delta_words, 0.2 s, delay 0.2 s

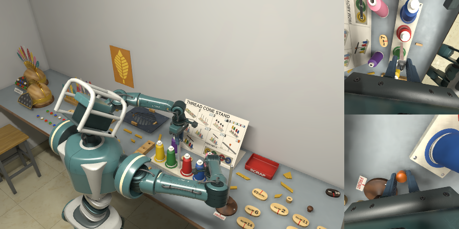R 175 1170 967, 1 100 -1, -13 1 99, 25. L 18 976 1137, 0 100 0, -59 0 -81, 23. Base. Camera 1204, -1 58 82, 100 2 0

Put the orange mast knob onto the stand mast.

R up 79 away 45 tipaway 0 close 25 L left 1 up 22 tipaway 0 open 13
